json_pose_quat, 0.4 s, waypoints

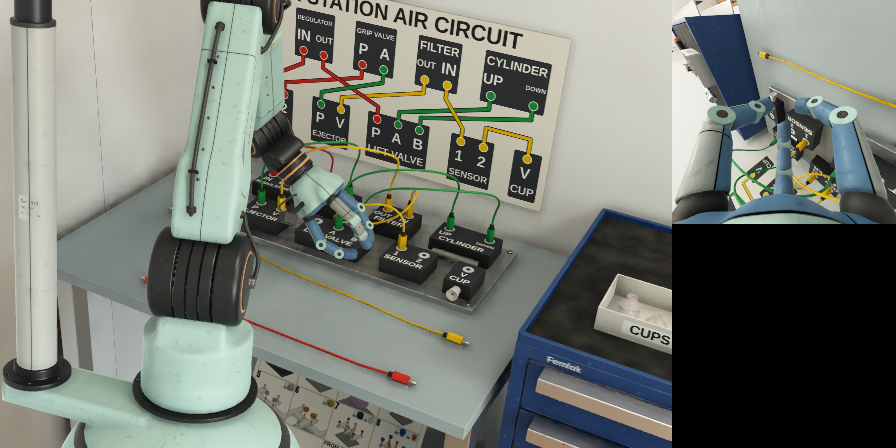R 362 -108 114, -6 -75 -66, 66 47 -59, 28, tips 0 -22 146, 19 11 146, -19 11 147. Base. Camera -994 -445 934, 84 24 -49, 30 -95 6
{"arm": {"position": [0.362, -0.108, 0.114], "rotation": [0.122, 0.334, 0.848, -0.393], "gripper": 0.028, "thumb": [0.000, -0.022, 0.146], "index": [0.019, 0.011, 0.146], "middle": [-0.019, 0.011, 0.147]}, "base": [0.000, 0.000, 0.000]}

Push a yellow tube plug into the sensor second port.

{"arm": {"position": [0.327, -0.217, 0.077], "rotation": [-0.023, 0.153, 0.879, -0.451], "index": [0.019, 0.011, 0.147], "middle": [-0.019, 0.012, 0.147]}}
